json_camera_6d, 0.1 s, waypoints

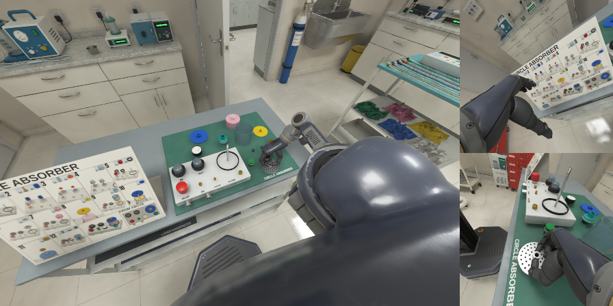R 184 62 716, 0 87 48, -100 1 -1, 5, tips 18 32 106, 18 61 108, 6 43 67, -9 40 61, -21 40 55. L -464 197 252, 0 59 81, 50 70 -51, 96, tips 15 12 123, 21 -106 124, 4 -106 125, -13 -107 122, -28 -104 102. Base. Head -30 54. Camera 630, 0 -59 -81
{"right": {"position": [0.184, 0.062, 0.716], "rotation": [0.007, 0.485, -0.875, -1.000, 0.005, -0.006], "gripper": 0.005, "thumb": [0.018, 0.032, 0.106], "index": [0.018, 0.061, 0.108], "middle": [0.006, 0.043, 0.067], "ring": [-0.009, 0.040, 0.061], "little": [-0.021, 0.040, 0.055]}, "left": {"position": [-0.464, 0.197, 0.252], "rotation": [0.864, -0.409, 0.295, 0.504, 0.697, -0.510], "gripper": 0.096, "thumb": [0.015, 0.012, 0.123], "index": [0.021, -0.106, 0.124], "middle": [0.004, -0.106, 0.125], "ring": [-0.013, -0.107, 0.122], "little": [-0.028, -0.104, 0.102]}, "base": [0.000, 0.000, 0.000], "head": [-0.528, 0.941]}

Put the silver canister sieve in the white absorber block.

{"right": {"position": [0.163, 0.023, 0.663], "rotation": [0.000, 0.486, -0.874, -1.000, -0.002, -0.001], "gripper": 0.001, "thumb": [0.018, 0.034, 0.105], "index": [0.019, 0.057, 0.107], "middle": [0.006, 0.044, 0.066], "ring": [-0.010, 0.042, 0.059], "little": [-0.021, 0.040, 0.054]}, "left": {"position": [-0.465, 0.198, 0.252], "rotation": [0.864, -0.409, 0.295, 0.504, 0.698, -0.509], "gripper": 0.096, "thumb": [0.015, 0.012, 0.123], "index": [0.021, -0.106, 0.124], "middle": [0.004, -0.106, 0.125], "ring": [-0.013, -0.107, 0.122], "little": [-0.028, -0.104, 0.102]}, "base": [0.000, 0.000, 0.000], "head": [-0.523, 0.941]}
